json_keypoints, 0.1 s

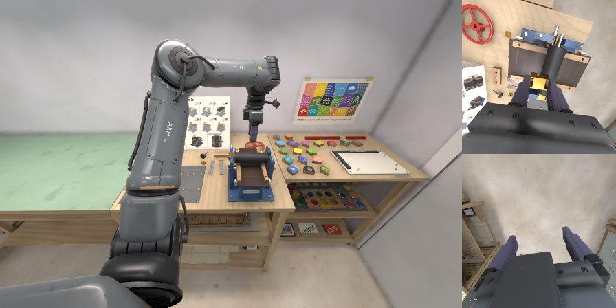R 420 -330 260, 0 0 -100, 0 -100 0, 94. L 338 676 257, 0 0 -100, -8 -100 0, 35. Base. Head 83 36. Camera 171 87 602, 10 80 -59, 99 -12 0
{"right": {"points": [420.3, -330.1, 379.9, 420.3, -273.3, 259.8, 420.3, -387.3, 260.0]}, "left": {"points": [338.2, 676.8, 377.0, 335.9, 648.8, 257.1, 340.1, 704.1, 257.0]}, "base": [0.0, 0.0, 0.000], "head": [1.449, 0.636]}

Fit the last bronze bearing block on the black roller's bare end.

{"right": {"points": [420.2, -330.3, 379.8, 420.2, -273.3, 259.8, 420.2, -387.3, 259.8]}, "left": {"points": [383.0, 654.4, 371.5, 381.7, 644.2, 251.5, 383.8, 664.4, 251.5]}, "base": [0.0, 0.1, 0.000], "head": [1.448, 0.637]}
